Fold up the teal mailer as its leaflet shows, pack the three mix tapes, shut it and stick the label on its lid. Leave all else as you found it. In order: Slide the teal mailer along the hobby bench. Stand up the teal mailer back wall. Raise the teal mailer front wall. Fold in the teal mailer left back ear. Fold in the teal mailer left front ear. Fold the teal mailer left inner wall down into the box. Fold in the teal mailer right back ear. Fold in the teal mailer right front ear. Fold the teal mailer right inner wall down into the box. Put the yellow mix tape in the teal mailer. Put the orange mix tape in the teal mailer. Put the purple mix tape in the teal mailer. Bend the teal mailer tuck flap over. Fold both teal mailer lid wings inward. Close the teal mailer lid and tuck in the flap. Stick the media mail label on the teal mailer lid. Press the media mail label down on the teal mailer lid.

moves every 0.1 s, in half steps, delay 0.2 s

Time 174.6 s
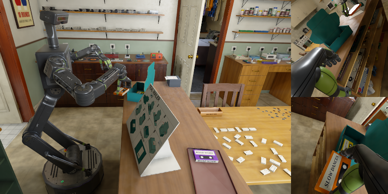C526 R466630543487599506539500592096t515483621i521604625m504604626r487604622l472599605e434598453 L411628653519597484427525564072t515497624i521410625m504410625r487409622l473408608e318615672

R557506589499494494500
R561506587499488494500
R561506587499486494500
R561506587499484494500t498508501i500493502m500498500
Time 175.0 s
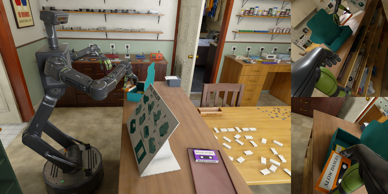C526 R478632564490599504542500591096t516484622i522605625m504605626r487604622l472599605e445599474 L411628653519597484427525564072t515497624i521410625m504410625r487409622l473408608e318615672

R559512584499484494500t498507501i500495502m500499500r500498501
R546538566500486496500t498506501
R530564543501490497500t499509502i499492502m500498500
R515576517501494497500t499511503i499491503m500496501
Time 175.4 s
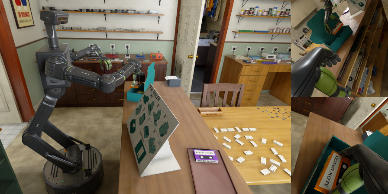C526 R491635582493600502532501595096t515484621i522605624m504605625r487605622l472599605e449599497 L411628653519597484427525564072t515497624i521410625m504410625r487409622l473408608e317615672

R504574502
R500558496
R498540497t500509502i500494502m500498500r500498500
R499520498500500500500t500503501i500498501m500499500r500499500l500501500
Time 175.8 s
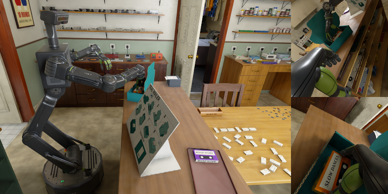C526 R494651586494600502528500596096t515484621i521605625m504604626r487605622l472599605e447606502 L411628653519597484427525564072t515497624i521410625m504410625r487409622l473408608e317615672

Rt500498499i500501500m500501500r500501500
Rt499496498i500502499m500503499r500503499l500502499
Rt499495497i500504498m500505498r500505498l500504498
Rt498494496i500510494m500509495r500510495l500514491
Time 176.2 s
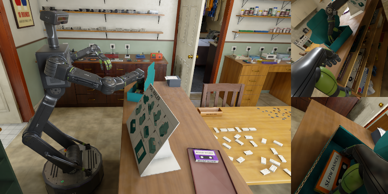C526 R494654587493600502528500596096t515483621i521606624m504605626r487605622l472599605e447607502 L411628653519597483427525564072t515497624i521410625m504410625r487409622l473408608e317615672

Rt500498498i500508495m500508495
Rr501505497
Rt502501500
Rt503500501r500501499
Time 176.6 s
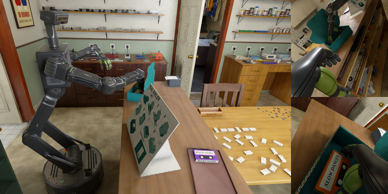C526 R494655586493600502528500596096t514477617i521615619m504615621r487615617l472611597e447607502 L411628653519597483427525564072t515497624i521410625m504410625r487409622l473408608e317615672

R498490497t502500500
R496452498t499500500e509474495
R495412496501500497500e513456487
R486404485501502497500e513456474
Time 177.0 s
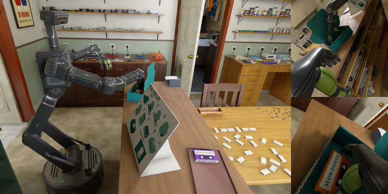C526 R494653586493600501528501596096t517478618i522615618m504616620r487616616l472612596e447605501 L411628653519597483427525564072t515497624i521410625m504410625r487409622l473408608e317615672

R472422468499502498500
R455452443499504498500
R442476421500506500500t500501500r500499500l499500500
R434486411501506502500
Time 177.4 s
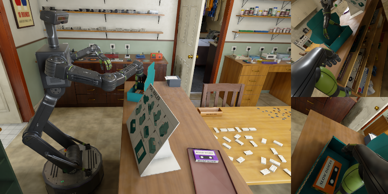C526 R491637583495600501529500596096t515478618i522615618m504616620r487616616l472612596e449598495 L411628653519597483427525564072t515497624i521410625m504410625r487409622l473408608e317615672

R434486411501504502500
R436488410t500499500l500502499
R441492407499498503500t500499500
R456496401498486501500
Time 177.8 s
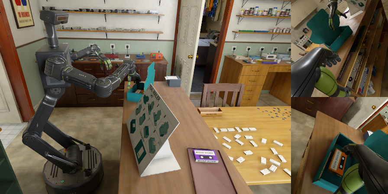C526 R478632566496600502533500594096t515479618i522615618m504616620r487615616l472611598e445599474 L411627653519597483427525564072t515497624i521410625m504410625r487409622l473408608e317615672

R470498394498474501500
R480500391500466500500e449484421
R482500390500466500500e447478427
R480500391499466498500
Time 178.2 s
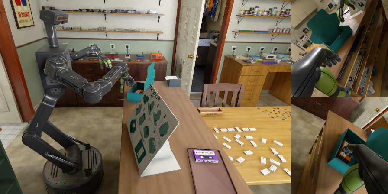C526 R467631543496600501521500598096t515479618i522615618m504616620r487615616l472613596e432597450 L411628653519597483427525564072t515497624i521410625m504410625r487409622l473408608e317615672

R480500391497466499500
R480500391497466499500
R480500391500466500500
R480500391500466500500
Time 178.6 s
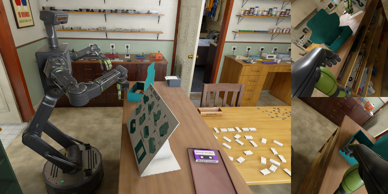C526 R462632519498600499496501600096t515479618i522615618m504616620r487615616l472613596e420592437 L411627653519597483427525564072t515497624i521410625m504410625r487409622l473408608e318615672

R479500389497466499500
R480498391497466499500
R478498392499466498500
R478500392499468498500
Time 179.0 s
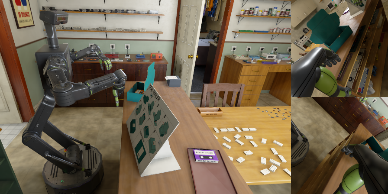C526 R458632496500600498471502596096t515479618i522615618m504616620r487615616l472613596e409587429 L411627653519597484427525564072t515497624i521410625m504410625r487409622l473408608e318615672

R481500400497470499500
R488500437498480501500
R496500477
hold
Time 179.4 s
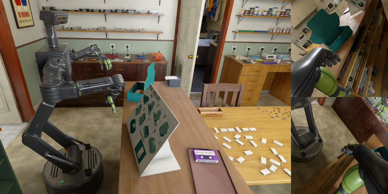C526 R454632476502600498452502588096t515479618i522615618m504616620r487615616l472613596e402582426 L411627653519597484427525564072t515497624i521410625m504410625r487409622l473408608e318615672

hold
hold
hold
Ri500499501
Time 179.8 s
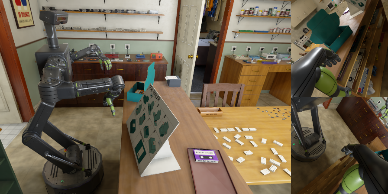C526 R453632474501600498449502586096t515479618i521615618m504616620r487615616l472613596e402582425 L411627653519597484427525564072t515497624i521410625m504410625r487409622l473408608e318615672

Rt500502501i500497502m500498501r500500501
Rt500505503i500495503m500495503r500498502l500498501
Rt500509505i500492505m500492505r500494504l500496503
Ri500493504m500493504r500493504l499497503
Ri500493503r500494503l500494505
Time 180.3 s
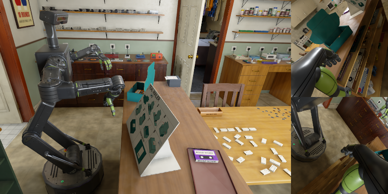C526 R453632474501600498449503586096t515483621i521611622m504611623r487613618l472611597e402582425 L411627653519597484427525564072t515497624i521410625m504410625r487409622l473408608e318615672

Ri500498501m500498501
Rr500498501
hold
hold
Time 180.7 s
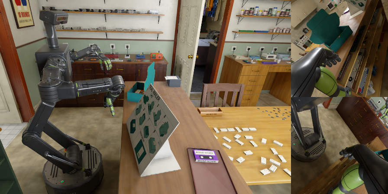C526 R453632474501600498449503586096t515488623i521606624m504607625r487607622l472605602e402582425 L411627653519597484427525564072t515497624i521410625m504410625r487409622l473408608e318615672

B500498500
B500494501
B500489502
B499483503
B499476504
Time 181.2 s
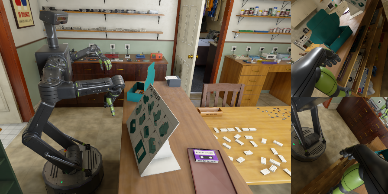C526 R454632472501600498449503586096t515488623i521606624m504607625r487607622l472605602e403582423 L411628651519597483427525563072t515497624i521410625m504410625r487409622l473408608e318615669

B499470506
B499465507
B499460507
B499455508
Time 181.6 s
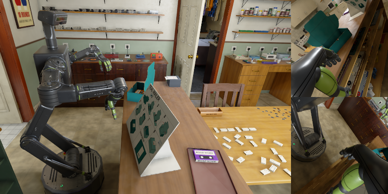C526 R458632464501600498448503585096t515488623i521606624m504607625r487607622l472605602e406582416 L412628642519597484426525562072t515497624i521410625m504410625r487409622l473408608e319615661

B499451509
B498447510
B498444510
B498441511
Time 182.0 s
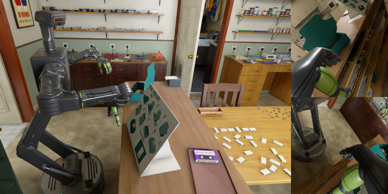C526 R466632445501600498445503584096t515488623i521606624m504607625r487607622l472605602e417582394 L416628622520597484424525560072t515497624i521410625m504410625r487409622l473408608e322615636

B499438511
B499436512
B499435512
B498434512
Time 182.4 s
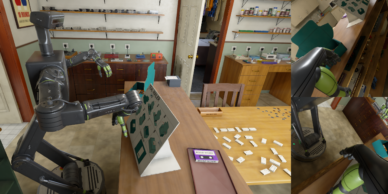C526 R477632423502600498443503582096t515488623i521606624m504607625r487607622l472605602e429582371 L421627598520597485422525558072t515497624i521410625m504410625r487409622l473408608e326615610

B498433512
B498433513
B499434512
B499436512
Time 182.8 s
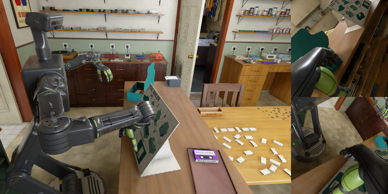C526 R488632403502600498440503580096t515488623i521606624m504607625r487607622l472605602e440582352 L426627576521597486420525555072t515497624i521410625m504410625r487409622l473408608e330615588

B498438511
B498441511
B498444510
B499447510
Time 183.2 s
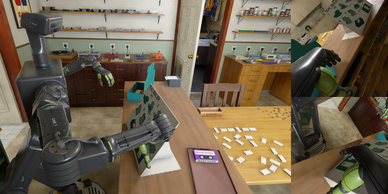C526 R501632381501600498437502578096t515488623i521606624m504607625r487607622l472605602e455582329 L433627552521597487418525552072t515497624i521410625m504410625r487409622l473408608e337615561

B499450509
B499455509
B499460508
B499465506
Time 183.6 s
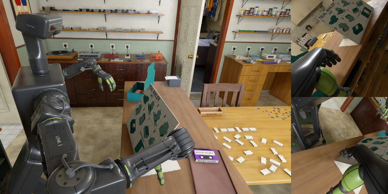C526 R513632362502600498435502576096t515488623i521606624m504607625r487607622l472605602e470582306 L439627531522597487417525550072t515497624i521410625m504410625r487409622l473408608e344615533

B499470505
B499476504
B499482504
B499488502
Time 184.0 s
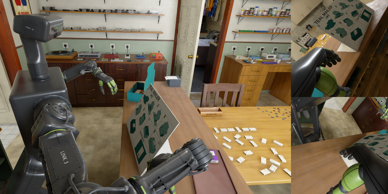C526 R520632352502600498433502575096t515488623i521606624m504607625r487607622l472605602e478582295 L443627520522597488416525548072t515497624i521410625m504410625r487409622l473408608e348615520

B500494501
hold
hold
hold
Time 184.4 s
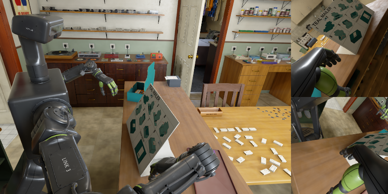C526 R521632350502600498433502574096t515488623i521606624m504607625r487607622l472605602e480582292 L444627517522597488416525548072t515497624i521410625m504410625r487409622l473408608e349615517

hold
hold
R531506528502512496500t500501500i500498500m500498500r500499500l500499501
R563514560503522494500t500502501i500497501m500497500r500497500l500498501
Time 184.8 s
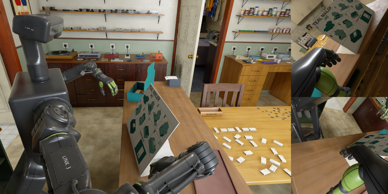C526 R521632350502600498433503574096t515488623i521606624m504607625r487607622l472605602e480582292 L444627517522597488416525548072t515497624i521410625m504410625r487409622l473408608e349615517

R577516575503526494500
R577516575505528492500t500503501i500498501m500497500r500497500l500498501
R576516574504528491500
R575514572504528491500t500502501i500498501m499500500r500498500l499500500
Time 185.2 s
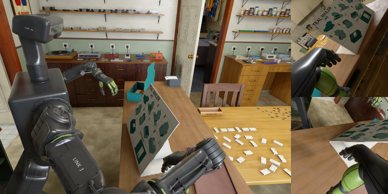C526 R536636364506600500448503585096t515490624i521603625m504603625r487603622l473600605e490590302 L444627517522597488416525548072t515497624i521410625m504410625r487409622l473408608e349615517

R575514572504526491500t500506502i500497501m500500501
R575514572504526491500t500503500i500498500m500497500r500497500l499500500e541518562
R576514574504528491500t500502501i500501500m500498500e538514564
R578514573506528490500t500505501i500499500m500498500r500497500e534516566
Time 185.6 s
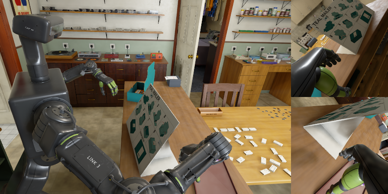C526 R553639380511599501466503594090t515496625i521600626m504602626r488601622l472598606e500597315 L444627517522597488416525548072t515497624i521410625m504410625r487409622l473408608e349615517

R575516572506526490500t500501500i500501499m500497500l500501500e533516571
R575516572504526491500t500502499i500501499m500495500r500497500l499500500e531508577
R575514572503528489500r500498500l499500500
R571518574503528489500i500504498m500498500l500499500
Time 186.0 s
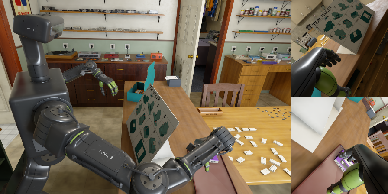C526 R568643393516599501483501599084t515498625i521596627m504599626r488598622l472597606e506599326 L444627517522597488416525548072t515497624i521410625m504410625r487409622l473408608e349615517

R547530579503522494500i500504498
R516542579502516496500i500506498
R502530550501510497500t500505501m500499500l500501500
R497510515t500499500i500505498m500500499
